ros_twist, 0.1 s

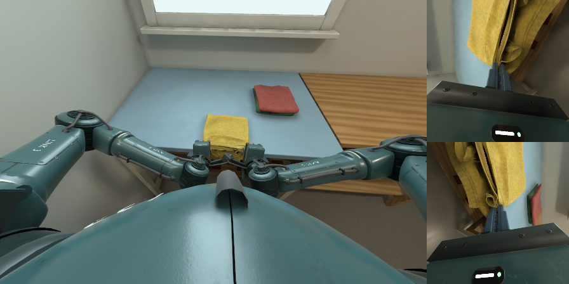R 411 -87 37, 81 5 -58, 59 -5 81, 4. L 411 60 35, 81 -2 -59, -59 -4 -81, 3. Base. Head 5 52. Camera 104 7 476, 61 5 -79, 9 -100 0

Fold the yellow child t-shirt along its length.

right_twist: {linear: {x: -0.014, y: -0.001, z: -0.005}, angular: {x: -0.07, y: -0.17, z: 0.00}}
right_gripper: {position: 0.000}
left_twist: {linear: {x: -0.012, y: -0.002, z: -0.002}, angular: {x: 0.01, y: -0.09, z: 0.00}}
left_gripper: {position: 0.000}
cmd_vel: {linear: {x: 0.000, y: 0.000}, angular: {z: 0.00}}
head: {pan: 0.00, tilt: 0.00}
